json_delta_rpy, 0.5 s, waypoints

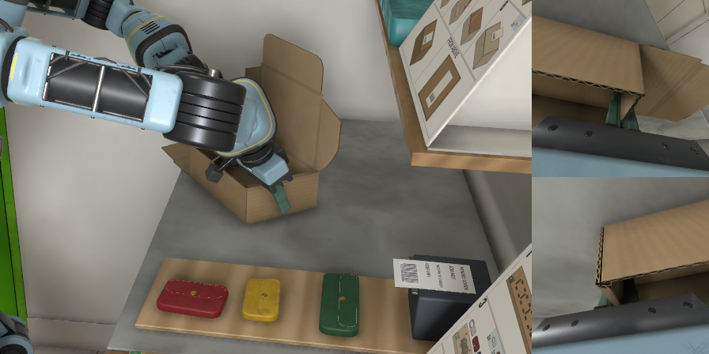R 578 -116 27, 44 8 -89, -19 98 -1, 11. L 542 111 25, 42 7 -91, -19 98 -1, 3. Base. Camera 78 -1292 694, 33 84 -43, 94 -35 4

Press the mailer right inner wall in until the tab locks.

{"right": {"position": {"x": 14.4, "y": 2.7, "z": 6.2}, "rotation": {"roll": 0.3, "pitch": -1.4, "yaw": 0.7}, "grip": 0.13}, "left": {"position": {"x": -1.4, "y": 1.5, "z": -9.8}, "rotation": {"roll": -0.1, "pitch": 0.4, "yaw": 0.0}, "grip": 0.00}}
